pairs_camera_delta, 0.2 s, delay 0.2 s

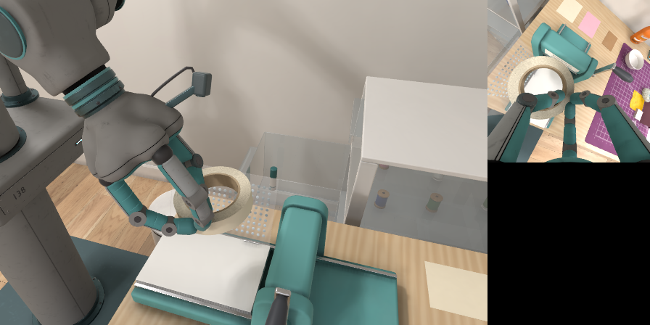R -62 72 453, 51 76 40, -26 58 -77, 10, tips 0 -19 178, 10 8 175, -9 8 175. Camera 856, -1 -78 -63

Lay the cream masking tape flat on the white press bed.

position x=-9 y=+71 z=+40 rotation rx=+0.2 ry=+1.0 rz=+6.3 grip=-10 thumb thumb_x=+1 thumb_y=+27 thumb_z=-17 index index_x=-7 index_y=-19 index_z=-10 middle middle_x=+1 middle_y=-18 middle_z=-6
